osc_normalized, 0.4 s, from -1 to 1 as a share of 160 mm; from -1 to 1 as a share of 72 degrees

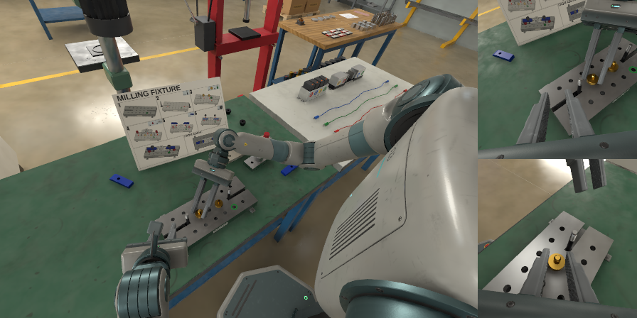R 464 -8 922, -13 70 -70, 98 18 0, 29. L 479 113 992, 48 -54 -69, -75 -66 0, 28. Camera 220 255 1603, 29 -60 -75, -84 -54 10

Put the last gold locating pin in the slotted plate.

[0.000, 0.001, -0.014, 0.000, 0.000, 0.000, 0.99, 0.000, 0.000, 0.000, 0.000, 0.000, 0.000, 0.56]
